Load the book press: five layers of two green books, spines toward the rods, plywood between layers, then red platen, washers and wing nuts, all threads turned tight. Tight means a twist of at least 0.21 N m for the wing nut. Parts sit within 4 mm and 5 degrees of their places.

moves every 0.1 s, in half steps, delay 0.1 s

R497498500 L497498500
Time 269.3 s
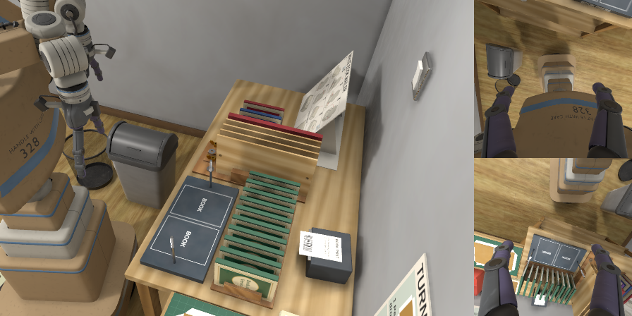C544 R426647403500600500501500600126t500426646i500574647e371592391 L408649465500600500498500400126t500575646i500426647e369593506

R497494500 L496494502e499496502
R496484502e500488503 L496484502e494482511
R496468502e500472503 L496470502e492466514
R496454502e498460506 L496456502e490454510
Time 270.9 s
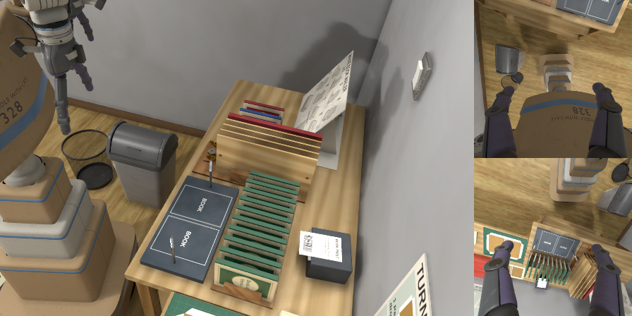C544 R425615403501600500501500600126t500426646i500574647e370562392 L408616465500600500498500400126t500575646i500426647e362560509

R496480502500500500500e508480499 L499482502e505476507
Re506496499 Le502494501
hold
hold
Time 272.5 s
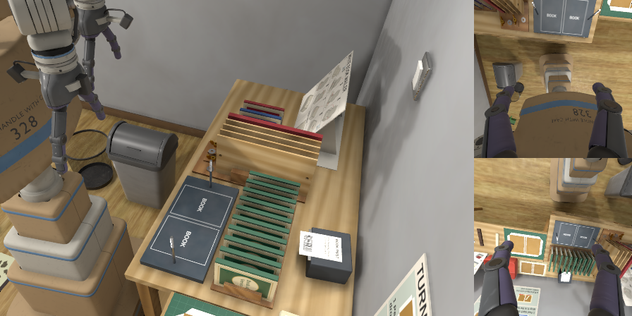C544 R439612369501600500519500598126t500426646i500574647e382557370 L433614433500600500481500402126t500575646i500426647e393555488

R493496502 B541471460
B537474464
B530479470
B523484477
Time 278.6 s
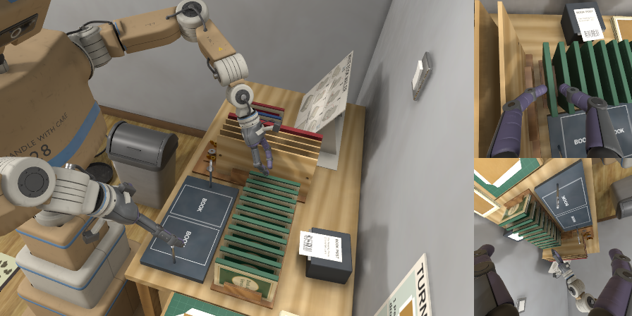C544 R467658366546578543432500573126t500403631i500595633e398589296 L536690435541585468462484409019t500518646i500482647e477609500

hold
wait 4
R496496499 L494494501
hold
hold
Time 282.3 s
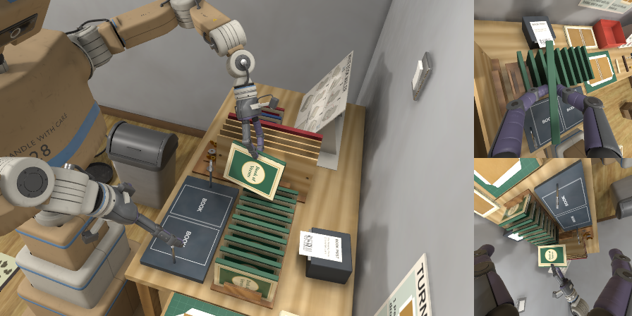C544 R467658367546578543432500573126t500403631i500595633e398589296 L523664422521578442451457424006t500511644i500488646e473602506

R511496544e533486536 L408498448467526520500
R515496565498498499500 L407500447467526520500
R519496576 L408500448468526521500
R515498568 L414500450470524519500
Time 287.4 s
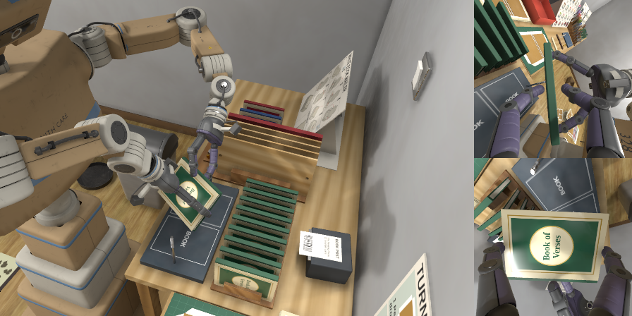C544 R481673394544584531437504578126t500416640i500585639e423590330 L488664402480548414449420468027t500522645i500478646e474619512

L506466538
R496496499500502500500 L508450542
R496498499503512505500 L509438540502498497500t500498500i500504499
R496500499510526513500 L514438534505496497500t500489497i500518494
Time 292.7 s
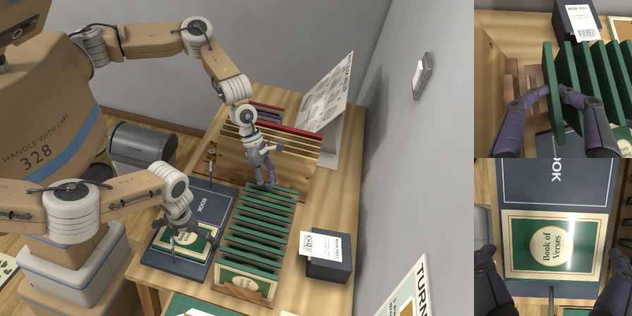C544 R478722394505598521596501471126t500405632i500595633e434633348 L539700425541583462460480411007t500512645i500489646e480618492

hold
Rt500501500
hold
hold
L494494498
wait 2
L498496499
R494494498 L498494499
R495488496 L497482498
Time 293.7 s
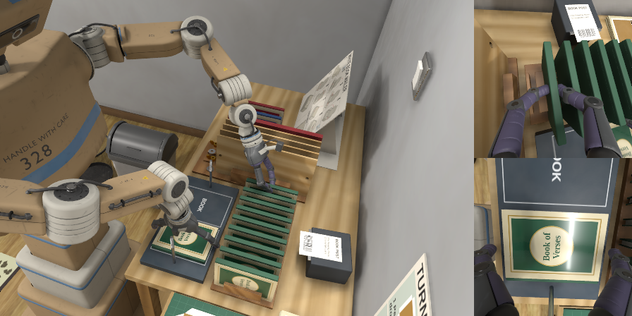C544 R478722394505598521596501471126t500406632i500595633e434633348 L539700425541583462460480411007t500512645i500488646e480618492

R495476496 L496466499
R494458495 L493444499497500500500e495468506
R494438495t500498499i500502499 L490422500494500501500
R495420493 L482406501488500503500
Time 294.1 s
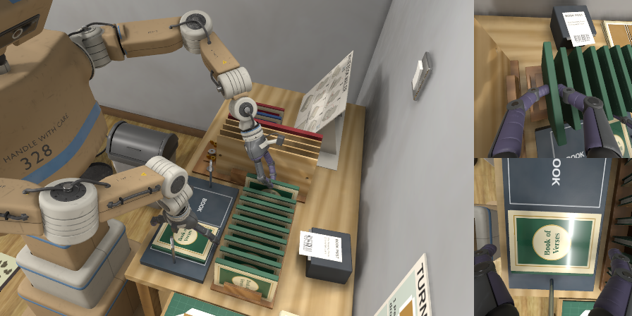C544 R478716394506598521596501471126t500406632i500595633e434631346 L539692425541583462460479411007t500512645i500488646e479614494

R494408495 L472402501482500506500
R495398496502500501500t500499499 L463404504475500509500
R494394495506500499500 L455414503467500510500
R493396489518500496500e488448447 L443442504457502512500
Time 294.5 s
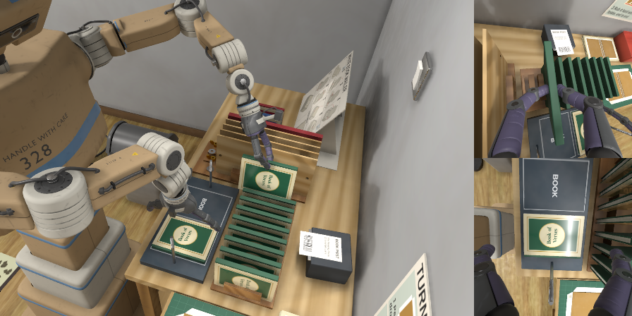C544 R478696393506597522596501471126t500404631i500597632e434620343 L533673426538578451462465415007t500511645i500488646e475606503

R492402481529500492500 L431474504451502517500
R491406473544500489500 L422494505442502518500t500475485i500541471
R488414470555500485500 L415510504438502520500
R488420467560500481500 L414516506437502519500
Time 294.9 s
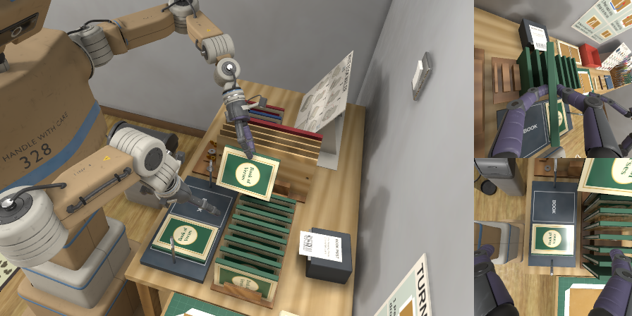C544 R477677390513589544596501471126t500404630i500597632e430613325 L519668426531559426467434433006t500511644i500488646e468614521

R489422471560500481500 L414518506436502520500
R495442493552500485500 L415516507435500518500
R505464517541500489500 L415520507434500519500
R512490543525500494500 L421518507438500517500
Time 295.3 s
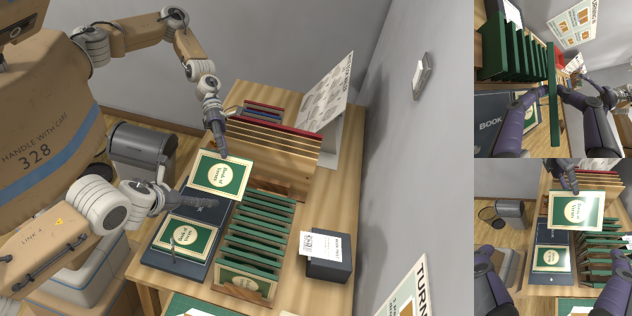C544 R476662387522564573596500471126t500404630i500597632e418624303 L502671426525526407477408469006t500511644i500488646e457629535

R515506555512500497500 L425518505444500517500
R511512547 L441514504454500513500e505554484
R506508528e515502520 L460508502470500509500
R501502511501500498500 L477502497485500503500
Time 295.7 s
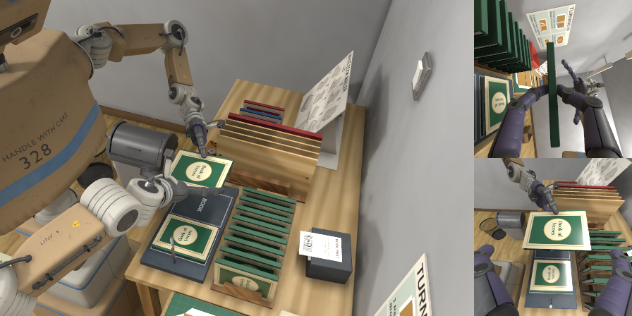C544 R479663397523558578596501471126t500404630i500597632e421630306 L489674427523495403488401502006t500511644i500488646e454640535

hold
R496498499
L497498500497502500500
hold
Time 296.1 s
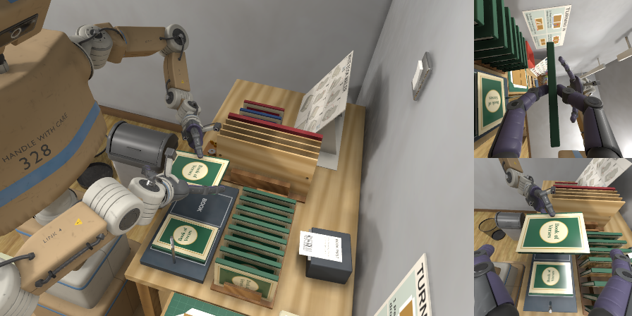C544 R480664398523557578596501471126t500404630i500597632e421629307 L487674427524491403488401507006t500511644i500488646e454643534

hold
L497496498
hold
hold
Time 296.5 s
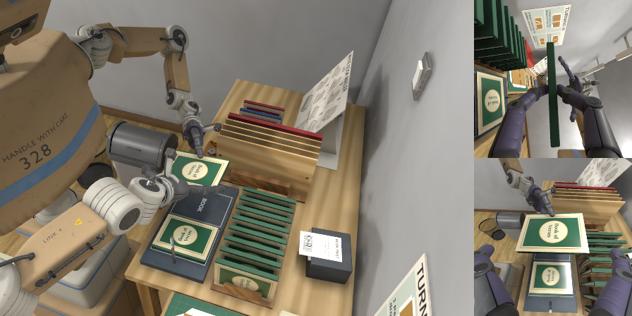C544 R480664398523557578596501471126t500404630i500597632e421629307 L487674427523490403489401507006t500511644i500488646e455643534

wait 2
R498500499 L498498499
hold
Lt500475486i500542470
R496496499 L497496498
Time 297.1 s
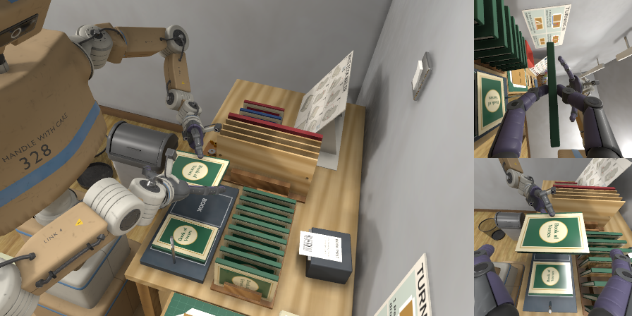C544 R480664398523557578596501471126t500404630i500597632e421630307 L487674427523490403489401507006t500511644i500488646e455643534

hold
R498500506497502498500t500501501i500498502
R500508520494502495500t500505503i500492505
R503518541488504493500t500502501i500497502
R509528560480506490500t500505503i500492505
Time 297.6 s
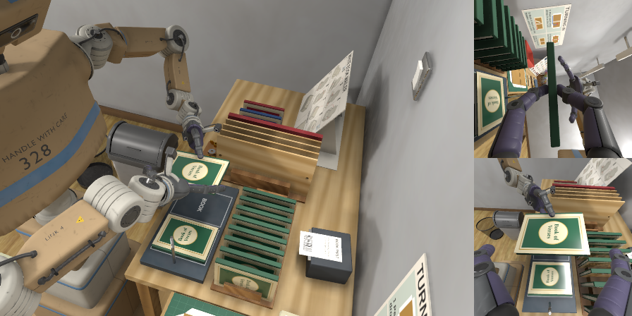C544 R480665400525559577595499470126t500405631i500595634e422629308 L487674427523490403489401507006t500511644i500488646e455643534

R510534564480506490500t500498499i500504497
R512532556486504492500i500504497
R509524537492504494500t500507507i500492505
R505516522t500510508e509518527
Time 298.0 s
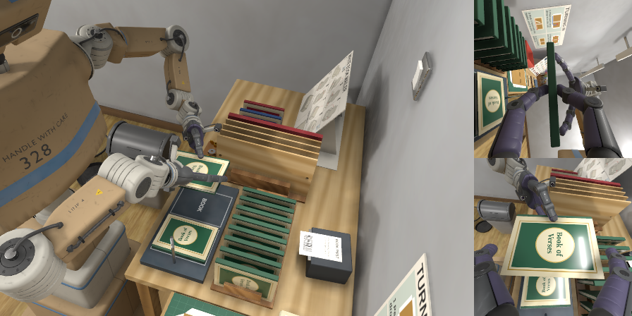C544 R483672412531566569594490468126t500406632i500593635e428629320 L487674427523490403489401507006t500511644i500488646e455643534

R501508508t500511508e505518517
Rt500503501i500498501
Rt500505503i500490505
R496498502t500511505i500480508
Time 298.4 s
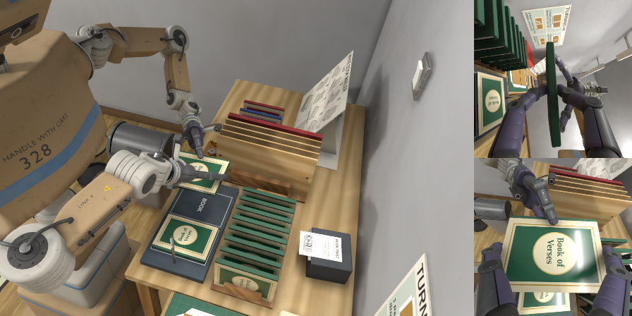C544 R484674415532566567594488467126t500414639i500587639e430632323 L487674427523490403489401507006t500511644i500488646e455643534

Rt500515507i500473510
hold
R497498500t500515506i500474509
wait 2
L497496498500500500500t500487494i500524488
Lt500499500i500501500
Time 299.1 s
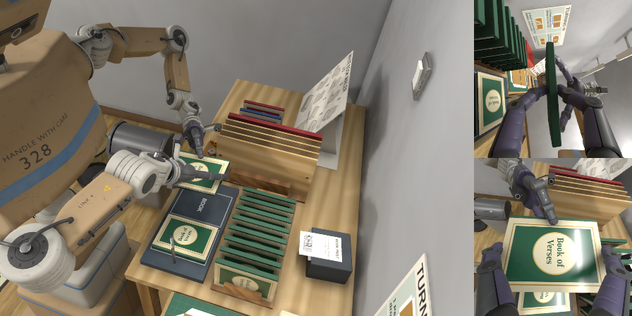C544 R484674415533566567594487467126t500415639i500585640e430632323 L487674427523490403489401507006t500511644i500488646e455643534

Lt500502500i500498500
Lt500504500i500496500
Lt500508500i500493500
Lt500509501i500493500
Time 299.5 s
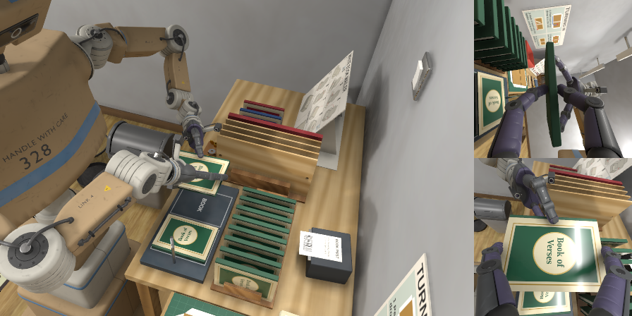C544 R484675415533566567594488467126t500415639i500585640e430632323 L487674427523490403489401507012t500514645i500485647e455643534

Lt500506501i500493500
Li500497500
L499498502i500499500
L499498507i500501500
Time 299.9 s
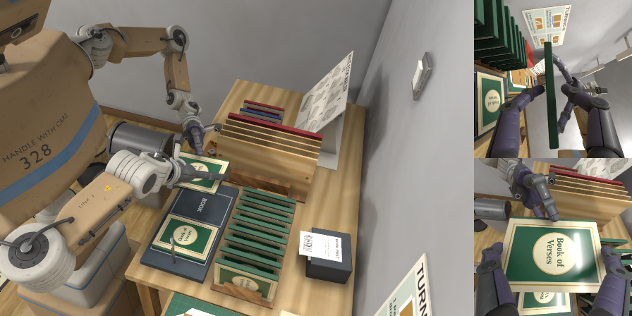C544 R484675415532566567594488467126t500415639i500585640e430632324 L487674427523490403489401507027t500522646i500478647e455643534

L504496518
L511496531
R497498500 L517484539i500501500
R498500503499500502500 L521464542500498503500
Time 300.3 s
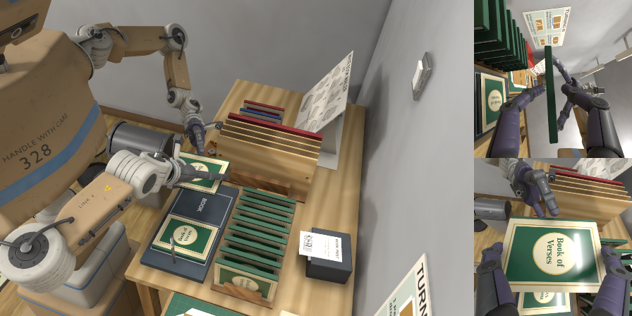C544 R484675415532566568594488467126t500415639i500585640e430632324 L489674431523490403489401507027t500522646i500478647e453642536

R503508512498498506500 L524446537502494514500t500495500i500505500
R508522529496496512500e515510555 L528436529506486531500
R512542543493496515500 L530444524512478553500t500495500i500505500
R513560546493498515500 L531458522514470572500t500494498i500510497
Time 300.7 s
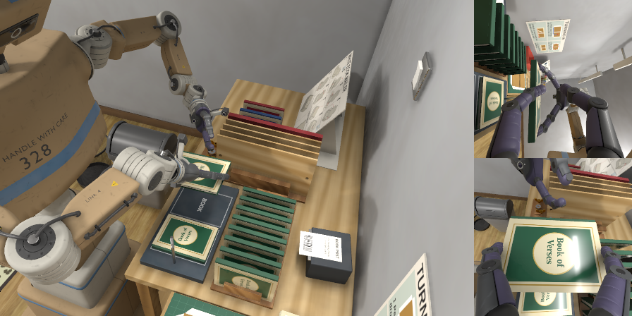C544 R485677418529569567595491469126t500415639i500585640e431633329 L494665439529495404499400505020t500518646i500482647e446634542

R510574536494498511500 L532466520518464588500t500499500i500501500
R504582518496500505500 L532474518518462593500
R499588504499500502500 L534478519518458593500i500497501
R497590498 L537482521516452589500
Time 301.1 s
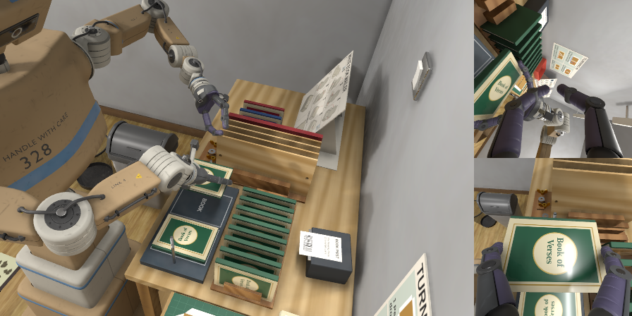C544 R488693426521573565596498471126t500415639i500585640e433637343 L502659443544527414554416501013t500515645i500486646e439626547

R497592498 L537486524511440583500
R497584498 L534496522505428568500e566464455
R496570499 L532508518501416554500
R494548498 L533518516498406542500
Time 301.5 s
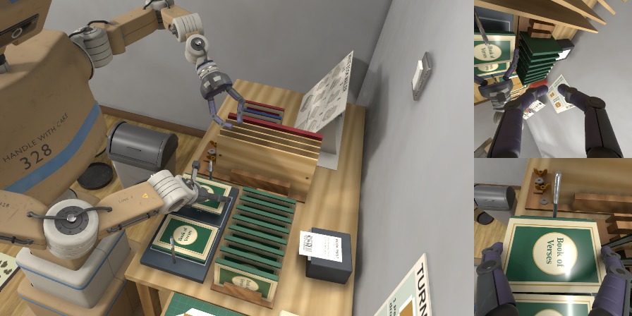C544 R488712426520573565596499471126t500415639i500585640e431647347 L510658449550558436586456527015t500516646i500485646e448621542

R495526496 L533522513496400538500e592446402
R497508498 L531522512497402533500e585418376
L534524512499406530500e567404370
L534530512500420526500e543416381
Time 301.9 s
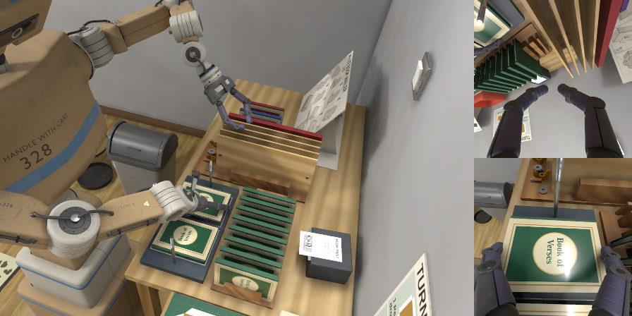C544 R488719426521573565596498471126t500415639i500585640e430651350 L518662453563572472558480579015t500516646i500485646e465610524

L529538508501442518500e527448404
L526544503501466511500e522486436
L520544498e518510461
L514534496502496501500
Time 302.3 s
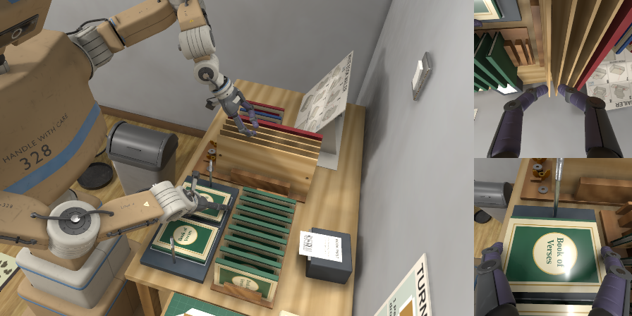C544 R488719426521573565596498471126t500415639i500585640e430651350 L525670455559580498522486597015t500516646i500485646e471598505

L505520497
hold
hold
hold
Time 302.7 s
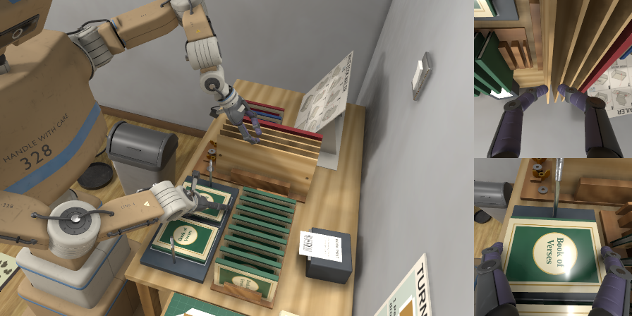C544 R488719426521573564596498471126t500415639i500585640e430651350 L528675455559581500520485597015t500516646i500485646e473600503

hold
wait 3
R494494498
hold
hold
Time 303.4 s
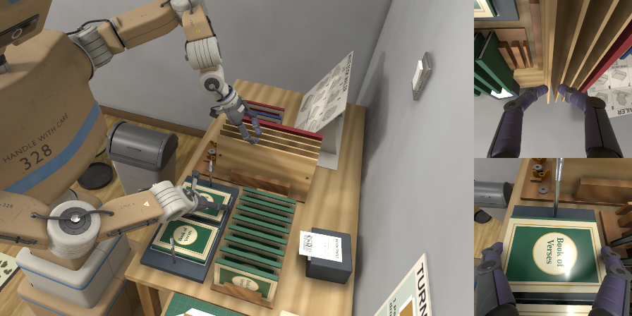C544 R488719426521573564596498471126t500415639i500585640e430651350 L528675455559581500520485597015t500516646i500485646e473600503

hold
R496498499 L502502497
R497502498 L507510495
R497506498501502498500 L511520493
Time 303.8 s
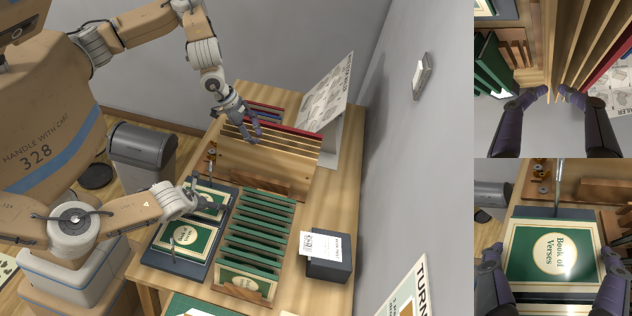C544 R488719426521573564596498471126t500415639i500585640e430651349 L528676455559581500520486597015t500516646i500485646e473600503

R497508498 L516528490498500499500
R497506498 L520530490
R498504496501500498500t500511505i500481508 L519532492t500495500i500504500
R497500498t500503502i500494503 L515524494
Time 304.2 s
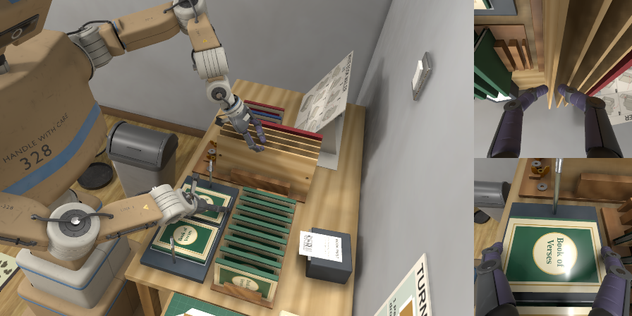C544 R488721426522573565595498470126t500415639i500585640e429652350 L532682453559581499520486597015t500516646i500485646e475604500

Rt500499499i500501499 L509514495
Rt500497498i500503498 Lt500495500i500504500
Rt500495496i500505496 L497500498t500495500i500504500
Rt500492493i500508494 L496498499i500504500
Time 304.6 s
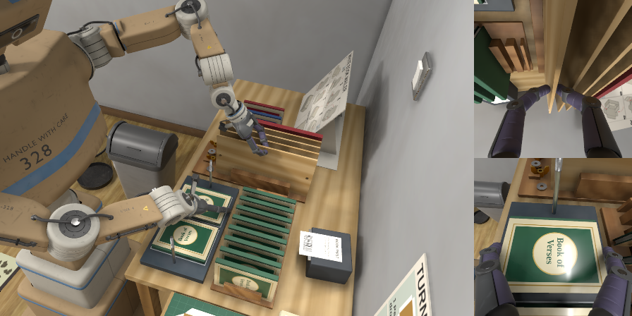C544 R488722426522573565595497470126t500413638i500588638e429653350 L535686453559581499520486597005t500510646i500489646e476607499

Rt500493495i500507495 Lt500495498i500508497
Rt500496497i500504497 Lt500484491i500524487
Lt500475483i500537474
Lt500473481i500539471
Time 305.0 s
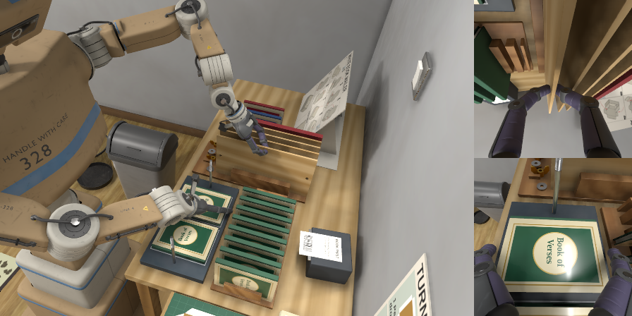C544 R488722426522573565595498470126t500405632i500594634e429653350 L535686453559581499520486597001t500508646i500490646e476607499

Lt500473482i500540472
Lt500473483i500539473
hold
L496494499
L496492499
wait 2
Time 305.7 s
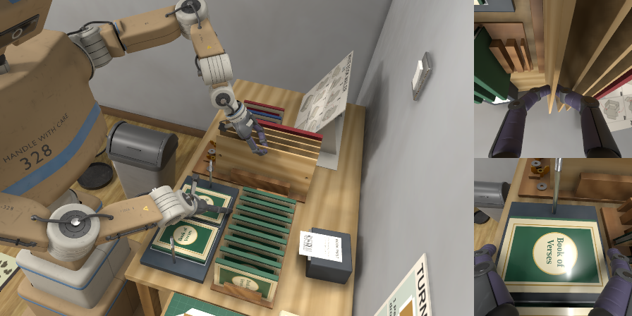C544 R488722426522573565595498470126t500405632i500593634e429653349 L534686453559581499520486597000t500507645i500491645e476607499

hold
R495486496 L497482500496504502500
R495474496 L497466500492506504500
R495456491e507476478 L497442498486510504500
R492442484t500498498i500503498e509470466 L493420492483512505500
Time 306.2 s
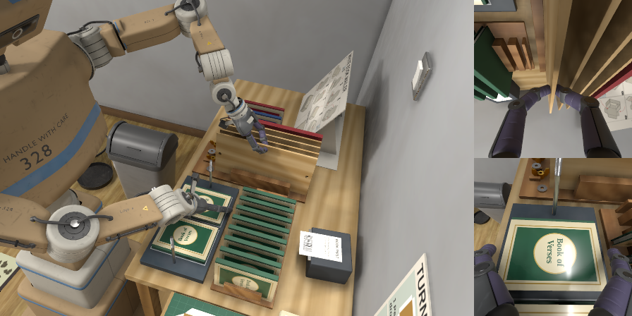C544 R488720425522573565595498470126t500405632i500593634e429652348 L534683453558581496523489597000t500507645i500491645e475606502

R487426472e508466451 L491404485486510504500
R484418459t500498499 L489396476490508503500
R482410445 L487398464496506499500
R478412437 L484406462501506498500e489450471
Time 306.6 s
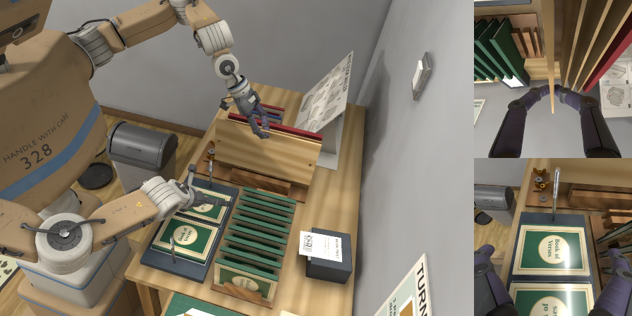C544 R486706420523573565595497470126t500403630i500594633e430646337 L533666450555582484530499595000t500506645i500491646e471599508

R474416429i500502499 L479426458505516497500e491458473
R473426421502498501500 L476448456508528493500e492474484
R471440414503498502500 L472472455509540489500e497492495
R470446405 L469484452511550486500e499498502
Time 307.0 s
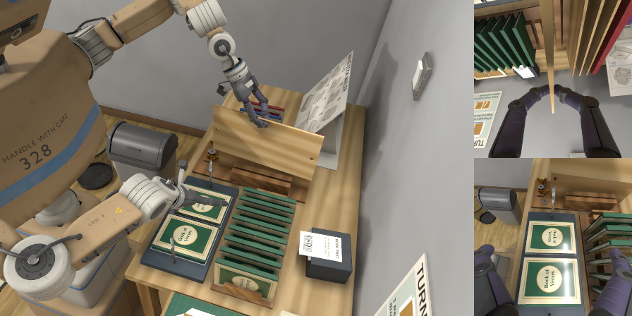C544 R482690406523572565595497470126t500403631i500596633e428639322 L530651442555581480540496591000t500506645i500491646e469591504

R467450403 L467492451513552487500e500502503
R467450400503498502500 L467492448513554487500t500474484i500540472e503502500
R468454401 L468492450513554487500e502504497
R468452401 L469492452511552486500e504502495
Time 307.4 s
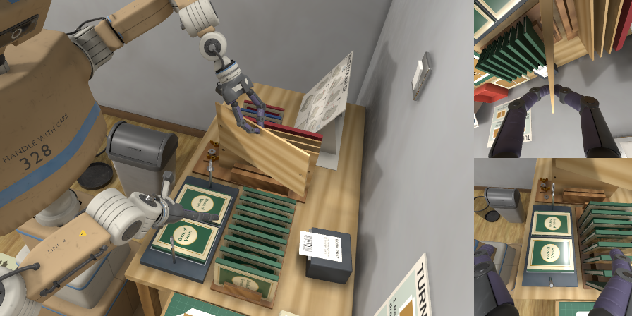C544 R476680387522572566595498470126t500403631i500596632e419635305 L524649431552578467569484570000t500506645i500491646e468591505

R467452400 L467494451511554486500
R469452404503498502500 L466494453511552486500
R472460417 L467500458510548480500
R478468434 L464508464510542475500
